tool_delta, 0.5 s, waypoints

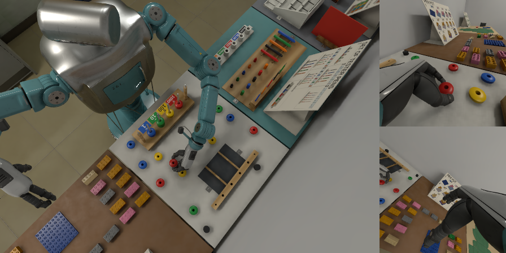R -415 665 46, 0 100 0, 68 0 -73, 96, tips 15 -12 123, 21 106 124, 4 106 125. L -62 1041 161, -64 77 -4, -7 0 100, 20, tips 15 -21 124, 16 -70 125, 7 -44 71. Base. Camera 1882, 1 95 31, 100 -1 0

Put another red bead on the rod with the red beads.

R500500500 L534553442486501516485t500495499i500505499m500500495
